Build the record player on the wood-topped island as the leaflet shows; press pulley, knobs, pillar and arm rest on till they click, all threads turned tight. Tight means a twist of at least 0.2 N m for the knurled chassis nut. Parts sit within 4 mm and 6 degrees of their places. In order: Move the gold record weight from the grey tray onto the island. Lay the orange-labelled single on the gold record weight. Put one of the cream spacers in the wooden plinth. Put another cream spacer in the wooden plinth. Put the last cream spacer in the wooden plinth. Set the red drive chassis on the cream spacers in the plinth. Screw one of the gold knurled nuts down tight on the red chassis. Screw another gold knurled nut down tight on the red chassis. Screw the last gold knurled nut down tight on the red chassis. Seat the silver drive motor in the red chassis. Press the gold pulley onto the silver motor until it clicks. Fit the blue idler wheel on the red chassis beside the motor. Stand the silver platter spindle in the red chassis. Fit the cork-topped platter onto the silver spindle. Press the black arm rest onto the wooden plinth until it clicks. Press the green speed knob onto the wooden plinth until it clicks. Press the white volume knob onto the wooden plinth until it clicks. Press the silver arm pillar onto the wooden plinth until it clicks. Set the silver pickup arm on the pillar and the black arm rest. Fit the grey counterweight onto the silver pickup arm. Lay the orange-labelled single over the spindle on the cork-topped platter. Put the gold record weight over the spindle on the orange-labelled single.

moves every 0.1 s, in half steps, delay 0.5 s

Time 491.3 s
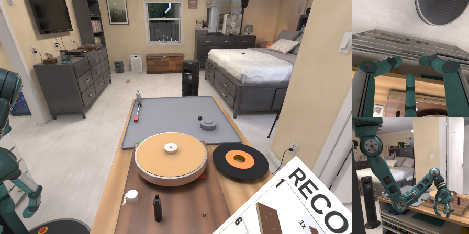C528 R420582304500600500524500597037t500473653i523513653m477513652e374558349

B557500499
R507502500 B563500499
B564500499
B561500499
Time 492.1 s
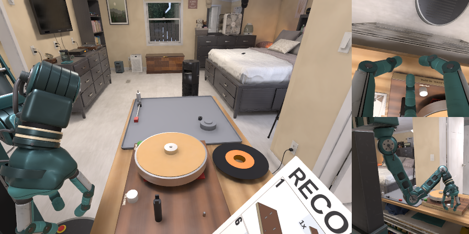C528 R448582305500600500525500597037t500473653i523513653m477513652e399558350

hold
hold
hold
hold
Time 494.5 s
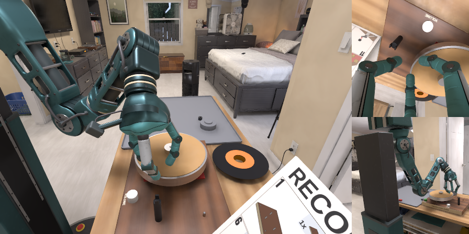C528 R489569324515598492506508600037t500473653i523513653m477513652e432557359

R530496631501470502500
R522494633502470503500
R514494635503470505500
R505496634502472506500
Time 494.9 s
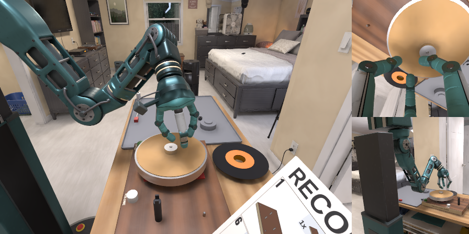C528 R504568351517599497481506598037t500473653i523513653m477513652e439554367

R497502635501472504500
R488506633502472503500
R479510634501472504500
R473512632498474508500
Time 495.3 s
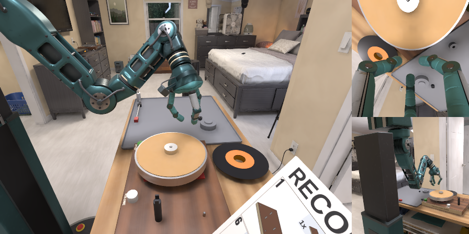C528 R511567379515599501461505592037t500473653i523513653m477513652e444551378

R464514630494474513500
R459516629494474513500
R449514626495474511500
R442514621497474507500
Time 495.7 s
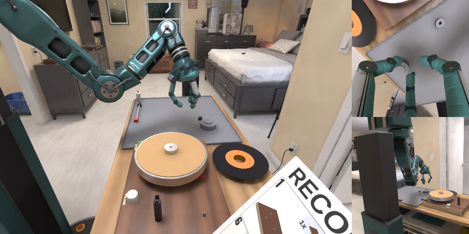C528 R510567407511599504443503582037t500473653i523513653m477513652e445547390

R434512617499474503500
R427514614501474502500
R419514610503474501500
R416514605502476499500
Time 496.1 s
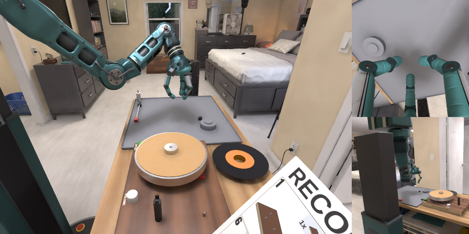C528 R502571434502600501428501570037t500473653i523513653m477513652e444541404

R411514601502476499500
R405512595500476500500
R399512590501476502500
R397512584503476501500
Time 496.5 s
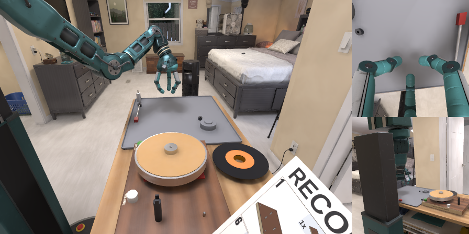C528 R491573455500600499418500557037t500473653i523513653m477513652e438537416

R402514573503478501500
R410514560500482500500
R431520541500486500500
R454522528501490502500
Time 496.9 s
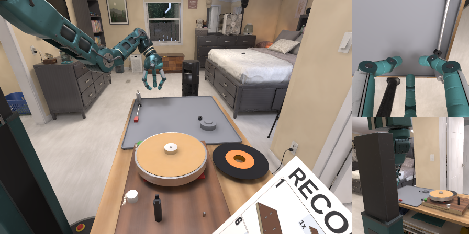C528 R473576476500600499409501542037t500473653i523513653m477513652e428533426

R479518512
R493506504
hold
hold
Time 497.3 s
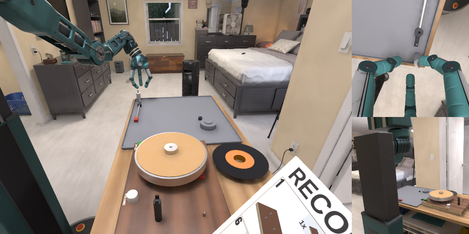C528 R451579493500600499404501527037t500473653i523513653m477513652e418528434

R499522498t500502500i498499500m502499500
R499542498502500499500t500504499i495497499m504498499
R499552498t500502500i498499500m502499500
R500544500t500504499i496497499m504498499
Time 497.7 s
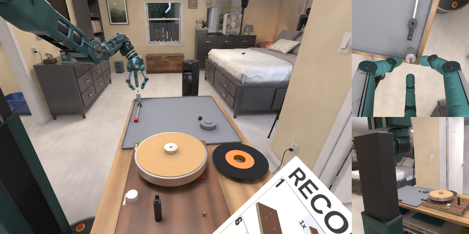C528 R446582496500600500403500524037t500473653i523513653m477513652e415527436

R502530499t500499500i501500500m499500500
R500514500500500500500t500499500
R500504500
hold
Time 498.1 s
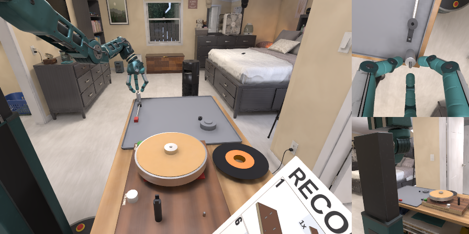C528 R446588496500600500403500524032t500476652i521512652m479512652e415527435

hold
Rt500504500i496498500m503498500
hold
Rt500504500i496498500m503498500
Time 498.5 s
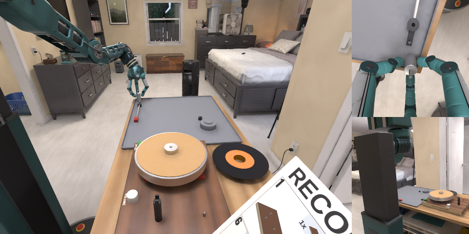C528 R446593496500600500403500524031t500476652i520512652m479512652e415527435

Rt500504500i496498500m504498500
Rt500504500i496498500
Rt500504500i498499500m504498500
Rt500501499i498499499m501500499
R500502500t500505498i492495496m507496497
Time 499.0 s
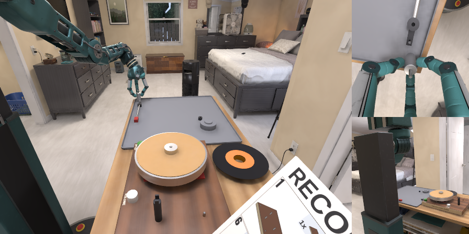C528 R446593496500600500403500524027t500479652i519511652m481511652e415526436

Rt500510495i486492492m512493493
Rt500509496i488493494m511494495
R502486499
R505458497
R513444487500502500500
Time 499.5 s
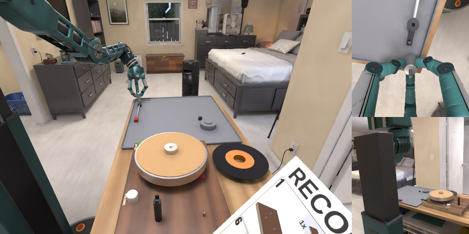C528 R446593496500600500403500524022t500481653i516509653m483510652e415527436

R529446471
R549460448500504500500t500510496i487493494m512493494
R571470426500508500500t500511495i486492492m513492493
R583478408498510501500t500512494i484491491m515491492
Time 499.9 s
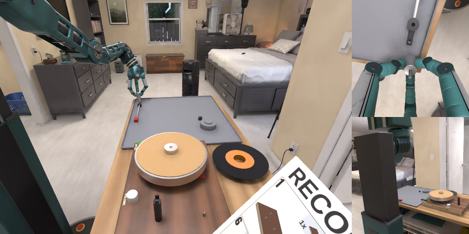C528 R446591495500600500403500524019t500482652i515509652m484509652e415527435

R587480400498510501500
R584480395500510500500
R580478393499510498500
R578478390497510499500
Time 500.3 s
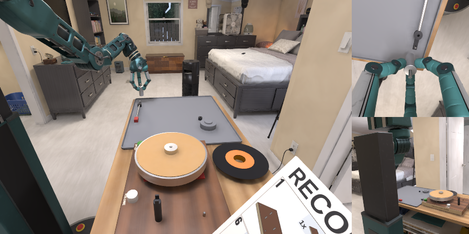C528 R453581488500600501403500526019t500482652i515509652m485509652e417532431

R575480389497510499500
R573480386500510500500
R567480385500510500500
R563480383499510498500
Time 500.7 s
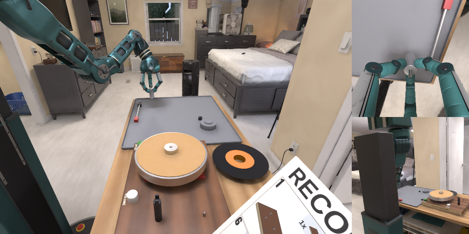C528 R471577467500600501406500533019t500483652i515509652m485509652e425541419

R561480382497510499500
R557480380497510499500
R554482377500510500500
R551486374500510500500
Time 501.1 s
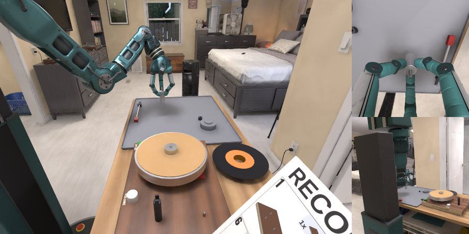C528 R486573444500600501408500539019t500483652i515509652m485509652e432546407

R548490374500510500500
R542494373497510499500
R538496371497510499500
R535496368499510498500
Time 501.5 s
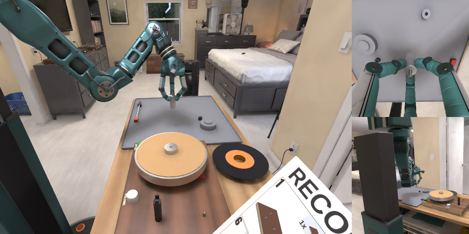C528 R498569419500600500411500546019t500483652i515509652m485509652e438549396

R532498368500510500500
R527498368500510500500
R523498366499510498500
R519500367499510498500
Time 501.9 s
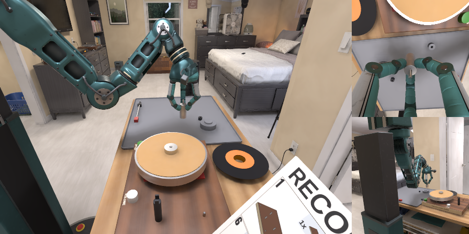C528 R507567393500600500415500552019t500483652i515509652m485509652e443550385

R515500365497510499500
R511502365497510499500
R506504366499510498500
R502512374500510500500
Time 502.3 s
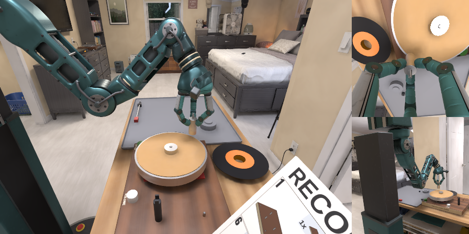C528 R513566365500600501418499558019t500483652i515509652m485509652e446550372

R501520386500510500500
R497526410499508498500
R498528439
R498524468497502499500
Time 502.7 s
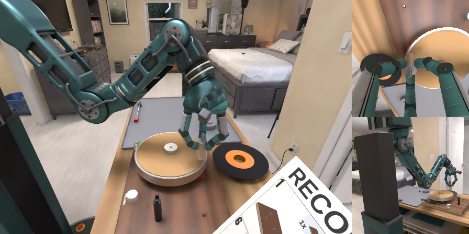C528 R515567337500600500423500564019t500483652i515509652m485509652e449548360

R498514487
hold
R500500500
hold
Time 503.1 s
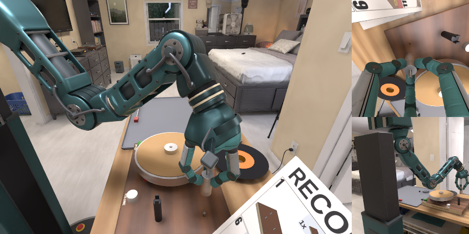C528 R515571315500600501427499568019t500483652i515509652m485509652e449546349

hold
R500502500
R500506500
R500510500
R498512501
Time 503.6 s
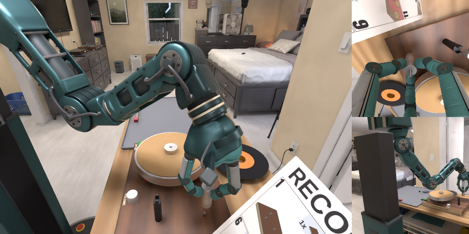C528 R515574313500600500427500569019t500483652i515509652m485509652e447546347

R498512501
R500512500
R500512500
R500512500
R500512500
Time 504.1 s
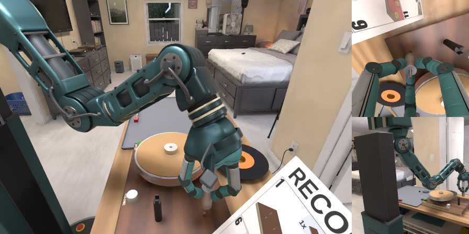C528 R515575312500600500427500569019t500483652i515509652m485509652e447547347

R500510500
R500510500
R500512500
R498512501i485490491
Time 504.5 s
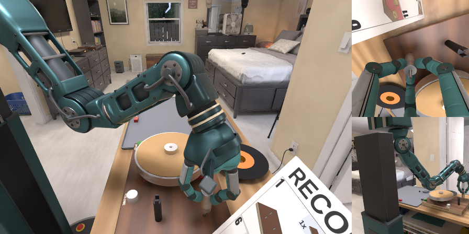C528 R515578313500600500427500569019t500483652i515509652m485509652e446547348

R498512501i485490491
R500512500i485490491
R500512500i485490491
R500510500i485490492
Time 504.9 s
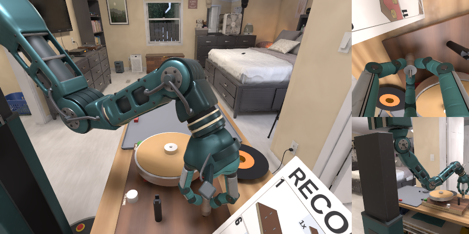C528 R515580312500600500427500569019t500483652i515509652m485509652e445548348

R500510500i485490492
R500512500i485490492
R500516500i485490492
R501520502i485490492
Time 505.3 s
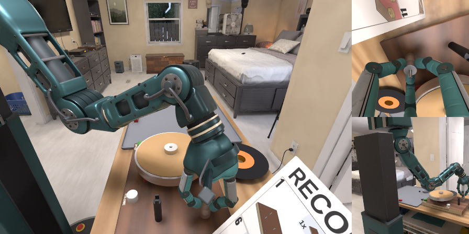C528 R515583313500600500427500569019t500483652i515509652m485509652e445549348

R501524502i485490492
R502502499i485490492
hold
hold
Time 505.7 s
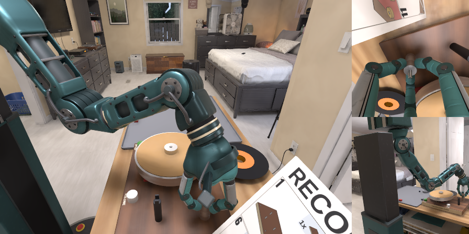C528 R515584312500600499427501569018t500483652i515509652m485509652e444549349

hold
hold
hold
R501496502
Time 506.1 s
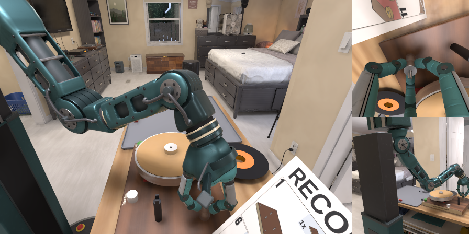C528 R514584313501600499427501569019t500483652i515509652m485509651e444549349

R501492502
R501492502
hold
R501492502
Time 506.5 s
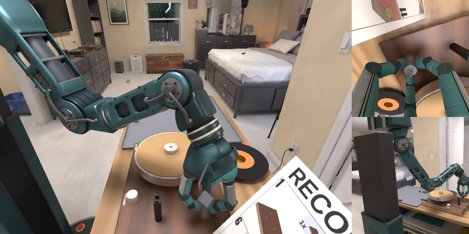C528 R514584312500600500427500569019t500483651i515509652m485509652e444549349

hold
R498498501
hold
R498498501
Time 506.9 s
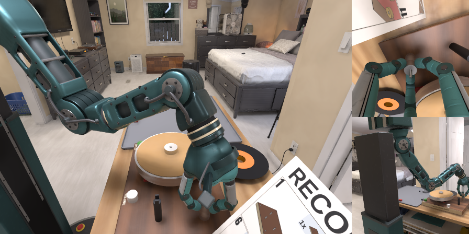C528 R514584313500600500427500569019t500483652i515509652m485509652e444549349

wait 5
Rt500511495m514492492
R501496502t500505498i492496496m507496497
R501492502500502500500t500499500i500500501m500500501
Ri501500500m499500500
R503490501500500500500t500499499i501501499m499501499
R500470500500498500500t500498500i501501499m498501499
R498446501t500497500i502501499m497502500
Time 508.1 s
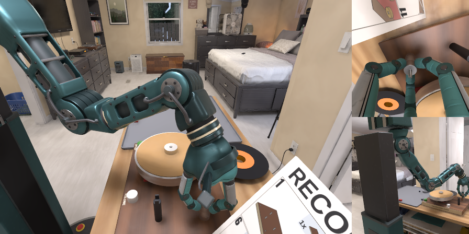C528 R514584313500600500427500569019t500482652i515509652m485509652e444549349

R494434509500498500500
R490440524500496500500t500498500i503502500m498501500
R479460548500492500500t500498500i502501500m498501500
R468482574501488502500
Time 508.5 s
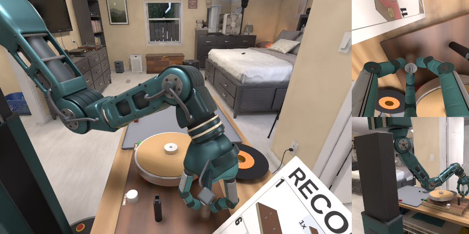C528 R515582313500600500428500569023t500481652i518510653m483510652e445548349

R456496599501484502500
R450500616501482502500
R446502623501480502500
R446504623501480502500
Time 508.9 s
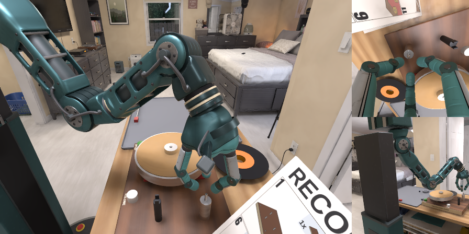C528 R513570316501600499426501567029t500478652i520512652m481511652e447547348

R446504623501480502500
R447504622501480502500
R447504622501480502500
R447504625501480502500
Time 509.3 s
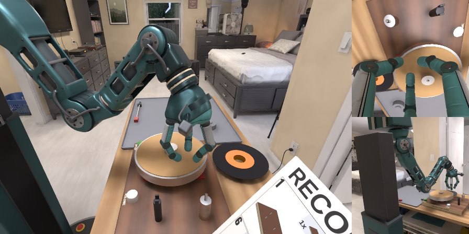C528 R506569333501600499420501560031t500476652i521512652m480512652e441552357

R447504625503480501500
R448508624503480501500
R447516622501480502500
R449522621501480502500
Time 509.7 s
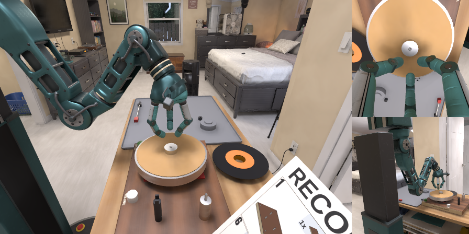C528 R494569362501600499411501546031t500476652i521512652m479512652e431557367

R448526619501480502500
R449528621501480502500
R449528621501480502500
R449528621503480501500
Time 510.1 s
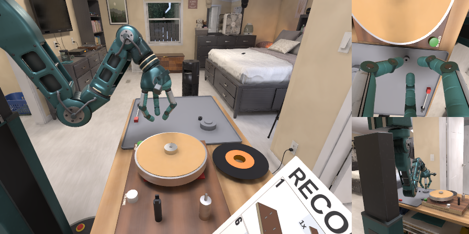C528 R483570388501600500406501533031t500476652i521512652m479512652e424560375

R449528621503480501500
R449530621503480501500
R449530621500480500500
R450528620502480499500
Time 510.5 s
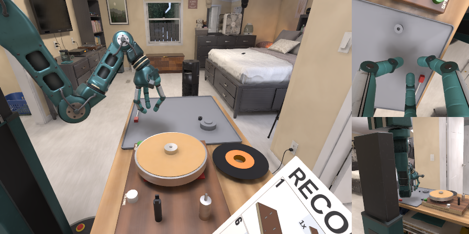C528 R473576412500600499402501519031t500476652i521512652m479512652e418560381

R454526611503482501500
R461528596503484501500
R472530569501488502500
R482528546501492502500
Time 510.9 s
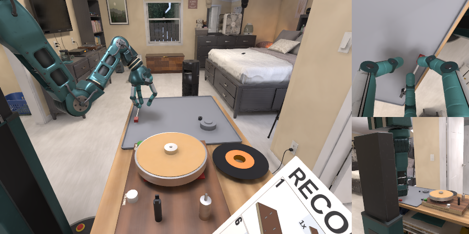C528 R462582437501600499400501505031t500476652i521512652m479512652e415559389

R493518522
hold
R500500500
hold
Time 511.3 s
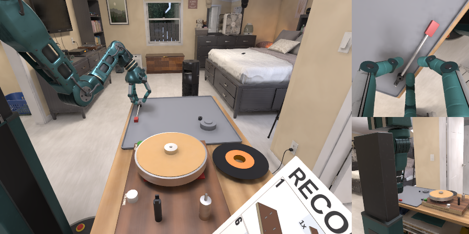C528 R453588459501600499400501493031t500476652i521512652m479512652e413556400

R498504501t500501500i499499500m501499500
R493518500502502499500t500502500i496498499m504498499
R486536500502504499500t500501500i499499500m501499500
R489546498t500503499i495497498m504498498
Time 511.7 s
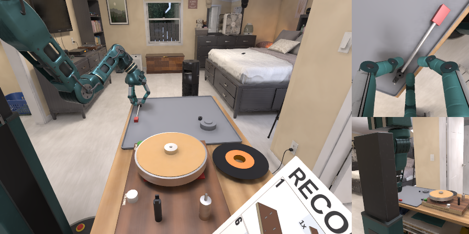C528 R452591463500600499400500491031t500476652i521512652m479512652e413554403

R497544499500502500500t500500501i501500501m499501501
R500530500
R500516500t500499501i502501501
hold
